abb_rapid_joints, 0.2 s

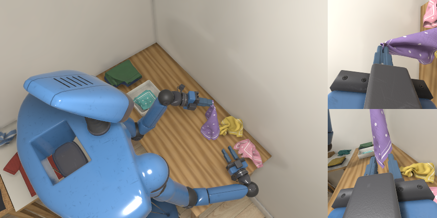R joints 28 17 73 94 -107 -89, 528 -215 1017, 20 98 7, 98 -20 0, 28. L joints -24 17 136 10 -83 -95, 546 -28 1229, 78 -52 -34, -28 19 -94, 2. Torso joints 713. Base. Camera -26 -515 2378, 28 44 -85, 80 -60 -5
T_ROB_R: MoveAbsJ [28.3,16.8,72.8,94.2,-106.6,-89.1], vmax, fine, tool0;
T_ROB_R: g_MoveTo 27.8;
T_ROB_L: MoveAbsJ [-23.6,16.6,136.2,9.5,-82.9,-94.8], vmax, fine, tool0;
T_ROB_L: g_MoveTo 1.9;
Set_torso [712.9];
Set_base [0.0,0.0,0.0];

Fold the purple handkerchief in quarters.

T_ROB_L: MoveAbsJ [-23.6,16.6,136.2,9.5,-82.9,-94.9], vmax, fine, tool0;
T_ROB_L: g_MoveTo 0.0;
Set_base [0.0,-0.1,0.0];
